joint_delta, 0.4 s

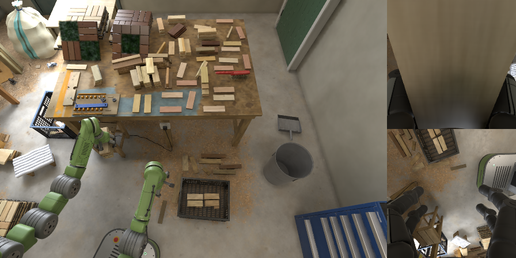R joints -6 6 70 40 111 159 -63, 559 -149 933, 0 0 -100, -100 0 0, 90, tips 18 -53 147, 18 53 147, -18 53 147, -18 -53 147. L joints 7 43 19 47 125 141 64, 659 263 900, 0 0 -100, -58 81 0, 43, tips 18 29 145, 18 -30 146, -18 -31 146, -18 29 146. Torso joints 667. Base. Camera 393 -389 2091, 42 15 -89, 37 -93 2

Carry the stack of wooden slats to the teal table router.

R500499501500500500500501t500500500i500501500m500501500r500499500 L500499503500498503497486t501472488i501537486m501539484r501465486 B506510499
